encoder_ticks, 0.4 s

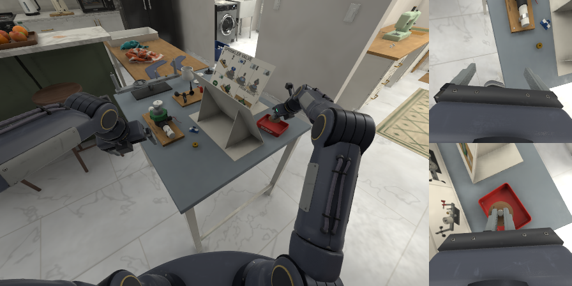R joints 6 45 -20 55 18 46 139, 706 -385 89, 55 11 -83, 18 -98 0, 13. L joints 24 1 41 106 -32 57 -140, 450 210 203, 43 1 -90, 22 -97 10, 110. Torso joints 390. Base. Head -6 46. Camera 53 -9 605, 69 -7 -72, -10 -100 0
2120,2556,1815,2679,2255,2576,3626,13,2321,2057,2511,3250,1689,2695,453,110,390,0,0,2048,1983,2569

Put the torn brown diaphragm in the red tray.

2121,2573,1812,2652,2255,2585,3638,0,2321,2057,2511,3250,1689,2695,453,110,390,0,0,2048,1984,2569
